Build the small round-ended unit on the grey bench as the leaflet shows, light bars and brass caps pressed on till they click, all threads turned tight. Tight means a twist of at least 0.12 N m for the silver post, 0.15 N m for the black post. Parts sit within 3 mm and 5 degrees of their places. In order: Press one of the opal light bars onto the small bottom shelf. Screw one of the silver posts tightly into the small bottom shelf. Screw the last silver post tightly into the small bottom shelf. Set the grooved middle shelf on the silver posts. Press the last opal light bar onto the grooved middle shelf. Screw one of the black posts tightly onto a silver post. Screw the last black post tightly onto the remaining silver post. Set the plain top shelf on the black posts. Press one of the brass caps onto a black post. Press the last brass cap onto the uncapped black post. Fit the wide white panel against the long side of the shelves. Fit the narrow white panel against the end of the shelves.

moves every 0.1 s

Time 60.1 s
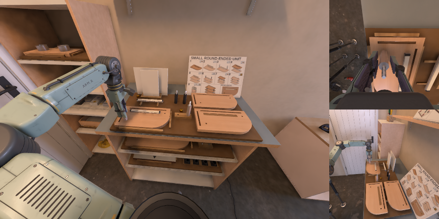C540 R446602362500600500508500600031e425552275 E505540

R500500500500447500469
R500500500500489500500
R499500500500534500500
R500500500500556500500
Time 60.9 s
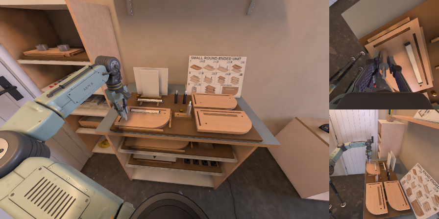C540 R446602362500600500562500578020e423560277 E505540

R500500500500560500500e500501500
R500500500500560500500e501496499
R500500500500560499500
R500500500500560499500e499503500
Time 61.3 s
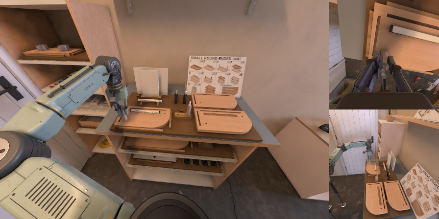C540 R446602362500600500600500501020e422561278 E505540

R500500500501561499500e500496498
R500500500501561499500e500499500
R500500500500561500500e499505500
R500500501500560500500e501498500
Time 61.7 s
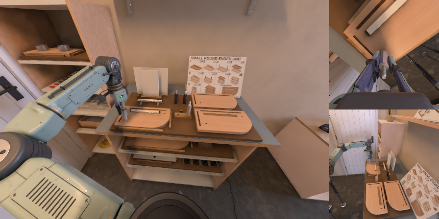C540 R446602362500600500563500422020e422561278 E505540

R500500501500560500500e500499499
R500500500500560500500e499504501
R500500500500560499500e500498498
R501500500500560499500e500498498
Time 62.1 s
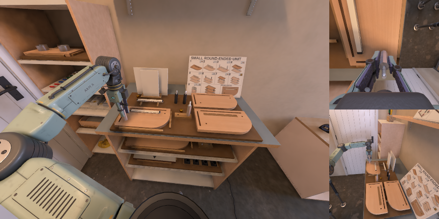C540 R446602362500600500479500402020e422561278 E505540

R501500500501561500500e499504501
R501500500501561500500e500498499
R501500500500561499500e500499498
R501500500500561499500e499505501
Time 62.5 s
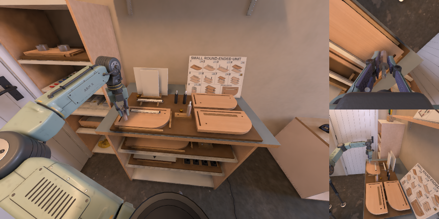C540 R446602362500600500411500455020e422561277 E505540

R501500500500556500500
R501500500500536500500
R501500500500514499500
hold
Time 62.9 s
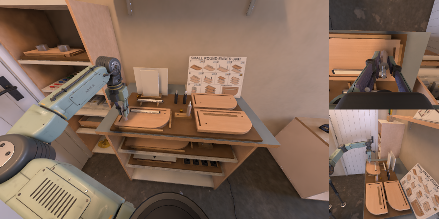C540 R446602362500600500400500507020e422564279 E505540

hold
R501500500500475500511e501493497
R501500500500450500500e502488496
R501500500500441499500e502488496
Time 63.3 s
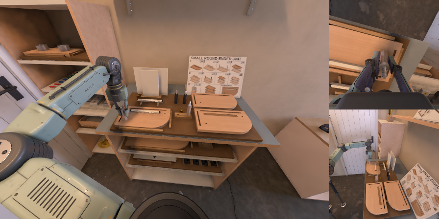C540 R446602362500600500401500484022e422561278 E505540

R499500500500439500500
R499500500500439500500e503486496
R500500500500439500500
R500500500500438500500e504485496
